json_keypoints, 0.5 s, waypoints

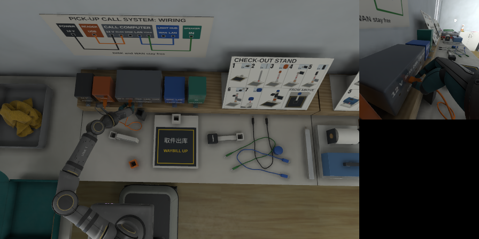R 646 28 138, 72 -5 -69, 0 -100 6, 3, tips 11 29 103, 13 51 106, 6 38 52. Base. Camera 310 -221 1314, 22 0 -98, 2 -100 0
{"arm": {"points": [559.9, 33.6, 221.3, 646.4, 39.6, 137.5, 646.3, 16.4, 139.0], "thumb": [11.2, 28.9, 102.9], "index": [12.9, 51.3, 105.7], "middle": [5.6, 38.2, 52.4]}, "base": [0.0, 0.0, 0.000]}

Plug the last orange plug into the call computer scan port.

{"arm": {"points": [569.3, 34.6, 220.1, 655.9, 40.2, 136.7, 656.1, 20.2, 137.9], "thumb": [18.5, 62.6, 83.0], "index": [22.2, 12.3, 80.2], "middle": [5.6, 38.2, 52.3]}, "base": [0.1, 0.3, 0.000]}
